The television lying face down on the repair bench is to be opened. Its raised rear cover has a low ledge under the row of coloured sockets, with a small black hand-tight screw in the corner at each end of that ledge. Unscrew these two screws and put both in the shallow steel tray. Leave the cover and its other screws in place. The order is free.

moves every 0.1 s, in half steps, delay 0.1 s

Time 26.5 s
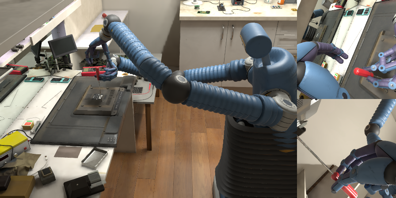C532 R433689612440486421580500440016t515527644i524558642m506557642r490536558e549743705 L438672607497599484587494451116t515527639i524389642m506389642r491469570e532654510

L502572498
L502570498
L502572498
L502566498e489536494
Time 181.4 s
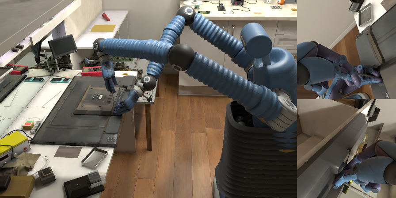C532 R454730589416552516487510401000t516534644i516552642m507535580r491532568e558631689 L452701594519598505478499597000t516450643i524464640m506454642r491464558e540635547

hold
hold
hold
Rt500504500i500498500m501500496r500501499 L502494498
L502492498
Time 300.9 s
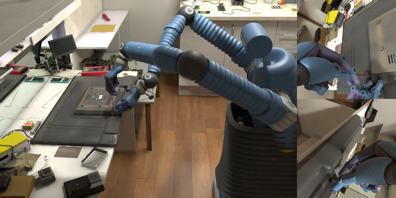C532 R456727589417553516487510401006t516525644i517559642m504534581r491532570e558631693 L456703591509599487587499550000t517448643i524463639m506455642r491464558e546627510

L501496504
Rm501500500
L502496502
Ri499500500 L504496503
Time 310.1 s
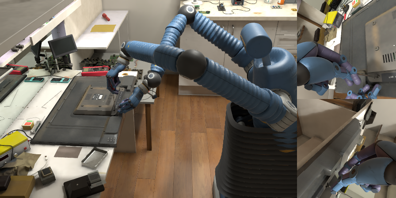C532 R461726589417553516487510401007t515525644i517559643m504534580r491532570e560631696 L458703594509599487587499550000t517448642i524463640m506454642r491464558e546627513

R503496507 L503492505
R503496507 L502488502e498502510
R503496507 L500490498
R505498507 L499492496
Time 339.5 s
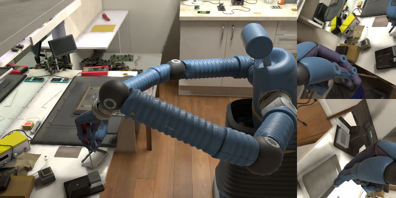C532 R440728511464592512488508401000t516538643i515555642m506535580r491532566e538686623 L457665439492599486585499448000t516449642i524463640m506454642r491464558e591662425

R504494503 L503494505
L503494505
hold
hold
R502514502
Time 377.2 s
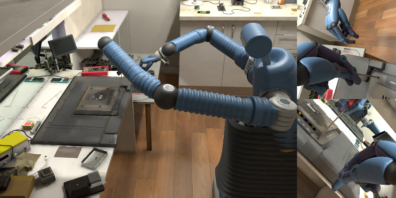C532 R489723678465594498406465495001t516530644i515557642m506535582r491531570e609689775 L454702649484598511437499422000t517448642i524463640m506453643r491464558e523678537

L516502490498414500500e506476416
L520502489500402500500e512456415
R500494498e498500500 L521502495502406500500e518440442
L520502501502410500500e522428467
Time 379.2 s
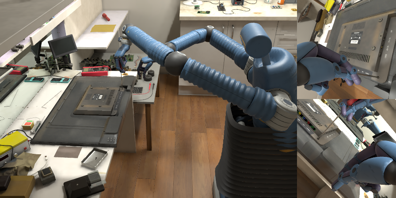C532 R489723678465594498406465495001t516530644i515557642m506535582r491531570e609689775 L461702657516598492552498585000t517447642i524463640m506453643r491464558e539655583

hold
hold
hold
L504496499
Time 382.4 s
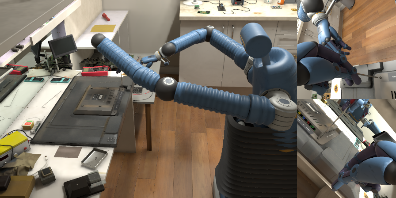C532 R489723679465594498406465495001t516530644i515557642m506535582r491531570e609688775 L453700651491598517409499458000t517446643i524463640m506453643r491464558e526677562

R501500494 L501500494
hold
L504494499
R504494501
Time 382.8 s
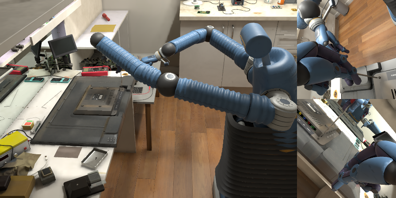C532 R489723678465594498406465495001t516530644i515557642m506535582r491531570e609689775 L452700651491598516408498460000t517446642i524463640m506453643r491464558e526676563

R502496498
L505496497
hold
R502496498 L505500497
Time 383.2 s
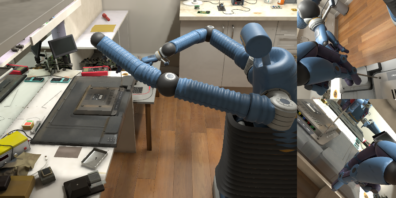C532 R489723678465594498406465495001t516530644i515557642m506535582r491531570e609689775 L453700651491598516409498459000t517446642i524463640m506453643r491464558e526676563

L505504495
L505504495e502500512
L503502494e503494517
L503500496e508494515
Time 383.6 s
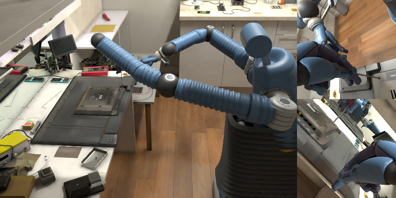C532 R489723678466594498406465495001t516530644i515557642m506535582r491531570e609689775 L453701651491598516409498459000t517446642i524463640m506453643r491464558e526676561

L505500497e503500517
L505502495500490500500e498504498
L505504493500478500500e492510472
L506498491500464500500e490510448
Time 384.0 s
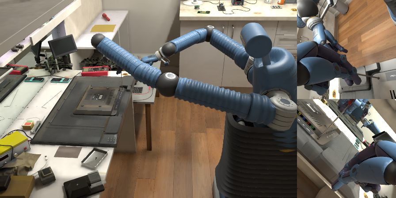C532 R489723678465594498406465495001t516530644i515557642m506535582r491531570e609689775 L453702650490598515411498455000t517446642i524463640m506453643r491464558e525675556

L510498489502456500500e487508433
L512500490502450500500
L512500492502446500500
L509500495500462498500
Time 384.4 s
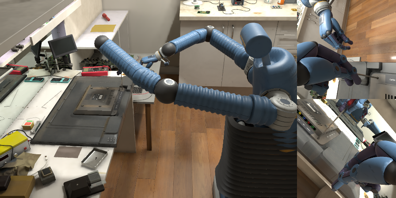C532 R489723678465594498406465495001t516530644i515557642m506535582r491531570e609689775 L454702649485598512429498429000t517446642i524463640m505453643r491464558e523675539

L505500497
hold
hold
hold
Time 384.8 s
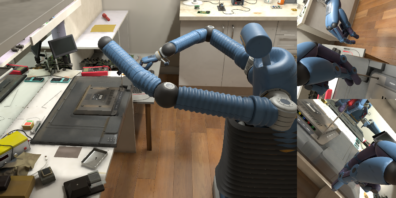C532 R489723678465594498406465495001t516530644i515557642m506535582r491531570e609689775 L455702649485598510438499422000t517447643i524463640m505453643r491464558e523675537

L509500495500456500500e500492462
L515502492498416500500e507472422
L520502491500402498500e513450419
R502496498 L521502495502406498500e519436446
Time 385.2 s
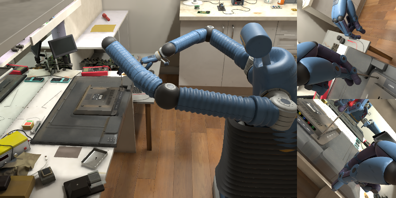C532 R489723678465594498406465495001t516530644i515557642m506535582r491531570e609689775 L456702648482598503471498404000t517446642i524463640m505453643r491464558e525669524

L518502501500410500500e527420472
L520502503500412500500e533406495
L519502505500412500500
R502496500 L517502507500414500500
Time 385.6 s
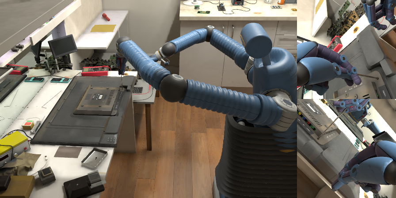C532 R489723678465594498406465495001t516530644i515557642m506535582r491531570e609689775 L460702648484598493534499406000t517446642i524463640m505453643r491464558e532649520

L514502511500414500500e539412567
L514502512498408500500e542418590
L512502514498402498500e540432612
R501496496 L509502518498398500500e523472617
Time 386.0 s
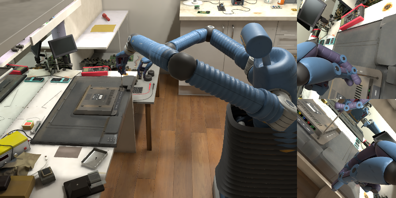C532 R489723679465594498406465495001t516530644i515557642m506535582r491531570e609689775 L463702650491599486583499444000t517446642i524463640m505453643r491464558e541631535

L505502519498394500500e512502624
L501502518500392500500e494536623
L499500520500392500500e471582615
L495500517498392498500e454628608
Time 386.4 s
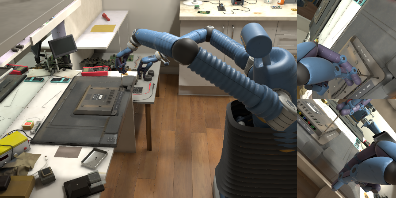C532 R489723678465594498406465495001t516530644i515557642m506535582r491531570e608689775 L463702653503599484599499515000t517446643i524463640m505453643r491464558e541635556

L491500515498390498500e458648617
L490500511498398498500e480630620
L493504507498414498500e513574620
L495504503498432500500e540518614
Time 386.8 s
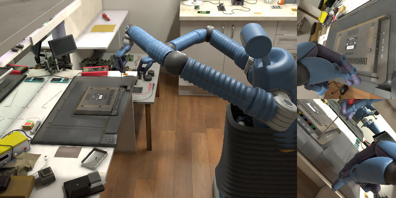C532 R489723678466594498406465495001t516530644i515557642m506535582r491531570e609689775 L461702657514599491563498577000t517446642i524463640m505453643r491464558e537656577

L500502502500460500500
L502500500500484500500
L501502496
hold
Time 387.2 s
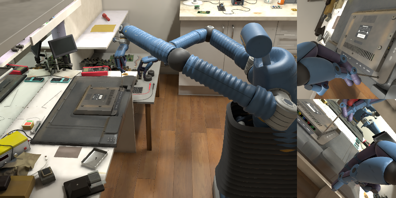C532 R489723678465594498406465495001t516530644i515557642m506535582r491531570e608689775 L461702658516599494543499590000t517446643i524463640m506453643r491464558e540655585

hold
L504498499e507510521
L504492499
L504484499
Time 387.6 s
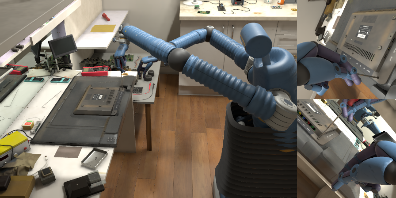C532 R489723678465594498406465495001t516530644i515557642m506535582r491531570e608689775 L461702658516599494543499590000t517446642i524463640m506453643r491464558e541654585

R502496498 L503480496
L507484493500524500500
L514492490500562500500t502479492m499522487e472494424
L517494485502588500500e452508387
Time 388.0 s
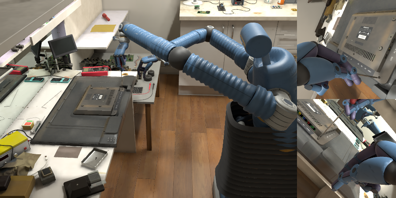C532 R489723679465594498406465495001t516530644i515557642m506535582r491531570e608689775 L461700658515598491553499585000t517446643i524463640m505453643r491464558e539651578

L515496482502596500500e447532382
L513494484500598500500
L513496484500598500500
L509494481502596500500
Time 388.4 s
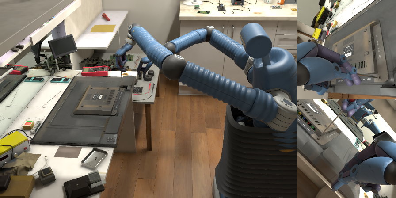C532 R489723678466594498406466495001t516530644i515557642m506535582r491531570e609689775 L463700654506598484595499532000t517447642i524463640m505454643r491464558e531653552

L506496479502596498500e479526397
L500500478500598498500e481534406
L497498479500598500500e482546414
L495500481502596498500e483558422
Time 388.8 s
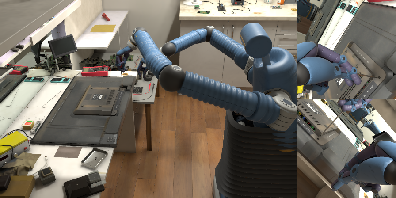C532 R489723678465594498406465495001t516530644i515557642m506535582r491531570e609689775 L463699651494598482593499463000t517447642i524463640m505454643r491464558e528658531

L491498482502596498500e482568438
L487496484502596498500e480576462
L486498486502594498500e481580481
L484500489500594498500e483578503
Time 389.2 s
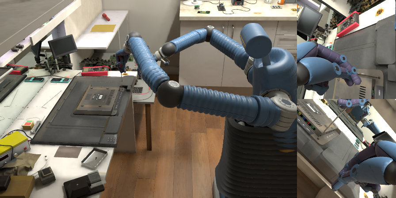C532 R489723678465594498406465495001t516530644i515557642m506535582r491531570e609689775 L461699648484598490548499412000t517447642i524463640m505454643r491464558e525671520

L483498493500592498500
L482500497500594498500
L484498499500596498500e490544575
L484496501500596500500e497518593
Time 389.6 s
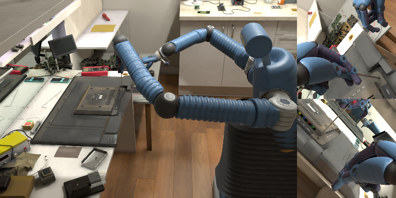C532 R489723678465594498406465495001t516530644i515557642m506535582r491531570e609689775 L457700647482598501483498401000t517448642i524463640m505454643r491464558e522683528

L485496506500596500500e502502620
L487496508500596500500e511492642
L490498511498590500500e522478658
L492498509498578502500e530460659
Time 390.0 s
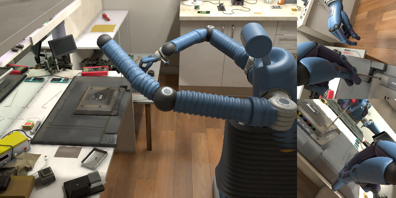C532 R489723678465594498406465495001t516530644i515557642m506535582r491531570e609689775 L454700649487598513425499434000t517448642i524463640m505454643r491464558e523681552

L497494506498548502500e532464613
L502490498498518502500
hold
R501498496 L503498494
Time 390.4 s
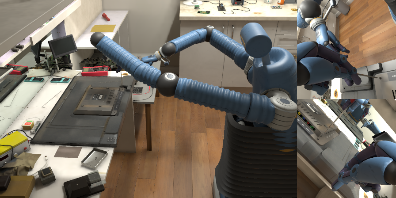C532 R489723678465594498406465495001t516530644i515557642m506535582r491531570e609689775 L453700651492598516409499459000t517448642i524463640m505454643r491464558e526677563

hold
L504494499
Lt502477492m499521489
R502496498 L505496497
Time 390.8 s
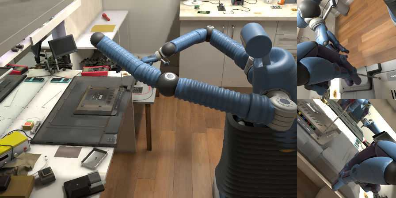C532 R489723678465594498406465495001t516530644i515557642m506535582r491531570e609689775 L453700651491598515409498459000t517447642i524463640m505454643r491464558e527676563

hold
hold
hold
L502500498m499522487
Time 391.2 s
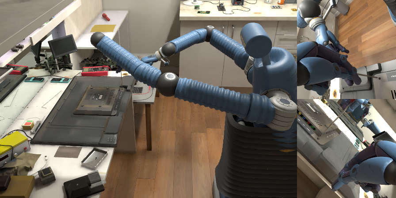C532 R489723678465594498406465495001t516530644i515557642m506535582r491531570e609689775 L453700651491598515409498459000t517446643i524463640m506453643r491464558e526676563

L502504498
L502506498e507498517
L503504496e505494517
L505500495e504494515
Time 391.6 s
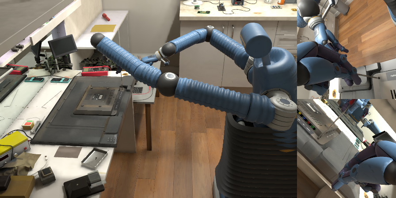C532 R489723679465594498406465495001t516530644i515557642m506535582r491531570e609689775 L452701651491598515409498458000t517446642i524463640m505454643r491464558e527675563

L505500497e506500515
Re498502498 L505500495500490500500e499506496
L505502493500476500500e491512468
L508496489502464500500m499520489e485508443
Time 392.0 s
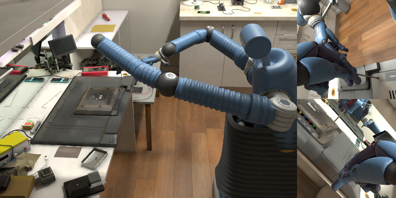C532 R489723679465594498406465495001t516530644i515557642m506535582r491531570e609689775 L453701650490598514412498452000t517446642i524463640m505454643r491464558e526675557

R503500496 L510504489502456500500
L510500489502448500500
L512498492500446500500
R502494498 L509498493500464498500
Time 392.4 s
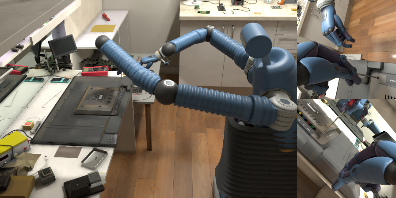C532 R489723678465594498406465495001t516530644i515557642m506535582r491531570e609689775 L454702649485598510434498425000t517446643i524463640m506453643r491464558e523676540

hold
hold
hold
L511500494500458500500e501488460
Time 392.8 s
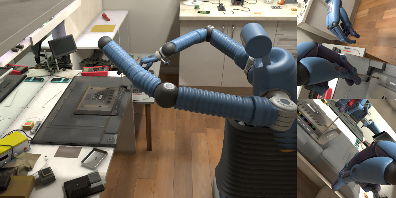C532 R489723678465594498406465495001t516530644i515557642m506535582r491531570e609689775 L454702649485598510439499421000t517447643i524463640m506453643r491464558e523676537

L518500491498416500500e510462416
L522500487500400500500e514448415
R502498498 L523502496502406498500e519438446
L520502499500410498500e527422472
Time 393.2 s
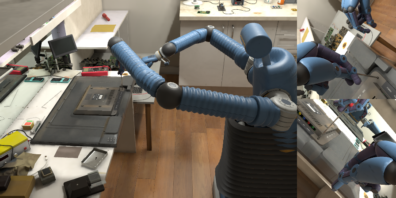C532 R489723679465594498406465495001t516530644i515557642m506535582r491531570e609689776 L458702647482598499497499400000t517446643i524463640m506453643r491464558e527665521

R500496498 L520500503500412498500e532406501
L519502505500414498500e535406524
L517500507500414498500e539404547
L517500509500414498500e538414567
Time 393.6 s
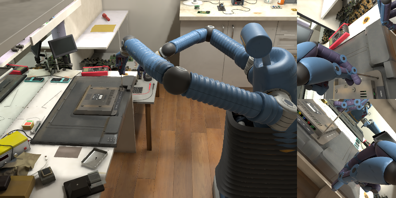C532 R489723678465594498406465495001t516530644i515557642m506535582r491531570e609689775 L461702648486598490555499416000t517446643i524463640m506453643r491464558e535643522

L514500512500408498500e538424591
L513500516500400498500e538436614
L511500520498394498500e526470626
R500496498 L507500521498392498500e509506627
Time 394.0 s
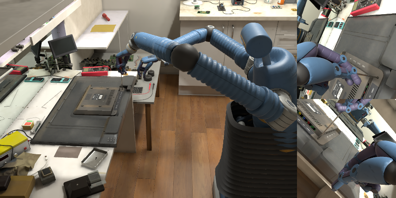C532 R489723679465594498406465495001t516530644i515557642m506535582r491531570e609689775 L463702651496599484596499471000t517446643i524463640m506453643r491464558e543629541

L501500520500392498500e488546622
L499500520500392498500e466594610
L495500519500392498500e454632608
L491498517500392500500e461646615
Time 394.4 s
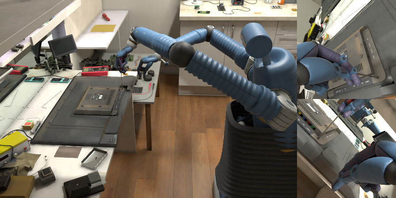C532 R489724678466594498406466495001t516530644i515557642m506535582r491531570e609689775 L463702655509599486589499545000t517446643i524463640m506453643r491464558e538643562

L490500512500400500500e485624617
L491504507500414498500e518564621
L495500503500442498500e537514597
L500500502502474500500
